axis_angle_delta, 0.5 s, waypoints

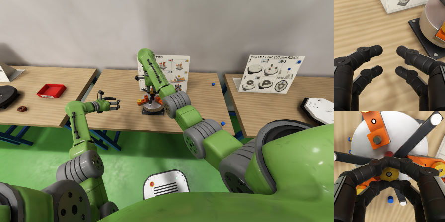R 662 -25 170, -1 0 -100, 100 -7 -1, 0, tips 20 -3 143, 18 4 144, -18 5 144, -18 -4 144. L 642 230 141, 61 -46 -64, -60 -80 0, 19, tips 18 18 147, 18 -18 147, -18 -18 147, -18 18 146. Base. Camera 106 -14 742, 54 -12 -83, -21 -98 0

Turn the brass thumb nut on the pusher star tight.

right position: -0.1 0.0 0.3; rotation: -0.01 -0.05 1.00 8.1; gripper: 1.5; thumb: -0.1 -1.5 0.4; index: 0.0 1.4 0.3; middle: 0.0 1.3 0.3; ring: 0.0 -1.3 0.3
left position: 0.0 0.0 0.0; rotation: 0.95 -0.30 -0.07 0.1; gripper: 2.0; index: 0.0 0.0 0.0; middle: 0.0 0.0 0.0; ring: 0.0 0.0 0.0
base: 0.0 0.0 0.0
